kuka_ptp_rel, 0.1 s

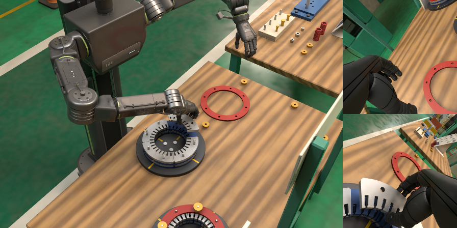R joints 93 27 -102 94 117 -50 -45, 467 23 100, 0 0 -100, -18 98 0, 39, tips 13 14 105, 18 65 105, 4 65 105, -11 63 102, -23 61 92. L joints 138 88 -121 118 91 -68 14, 453 359 237, 0 0 -100, -95 30 0, 58, tips 13 -4 105, 17 -75 105, 3 -75 106, -10 -75 102, -23 -75 92. Torso joints 714. Base. Camera 1167 -691 1172, -51 47 -72, 69 73 -1

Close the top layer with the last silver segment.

R: PTP_REL {A1 -0.05, A2 0.30, A3 -0.11, A4 0.44, A5 -0.18, A6 0.18, A7 0.10}
R: GRIP(24.4)
L: GRIP(57.9)
